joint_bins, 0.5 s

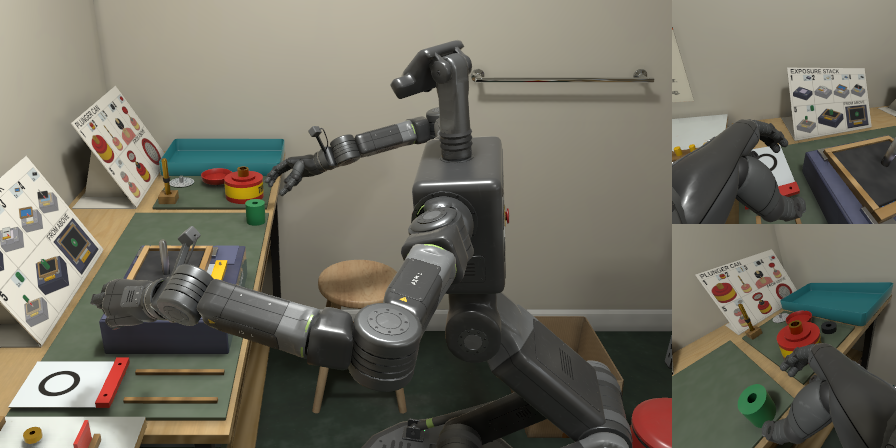R joints 66 84 -69 120 30 -42 129, 542 -353 103, 57 53 -62, 68 -74 0, 70, tips 15 5 125, 24 89 125, 6 89 126, -10 40 66, -21 39 60. L joints 76 84 -62 91 113 -38 20, 561 421 189, 30 -63 -72, -95 -23 -20, 70, tips 15 -4 124, 24 -89 125, 6 -89 125, -10 -41 66, -21 -39 60. Torso joints 203. Base. Camera 1 1318 831, 19 -88 -44, -98 -22 0

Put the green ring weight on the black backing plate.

125 116 127 123 118 123 133 186 128 128 128 128 128 128 128 128 128 128 128 128 128 128 128 128 128 128 128 128 128 128 184 128 128 128 128 128 128 128 128 128 128 128 128 128 128 128 128 128 128 128
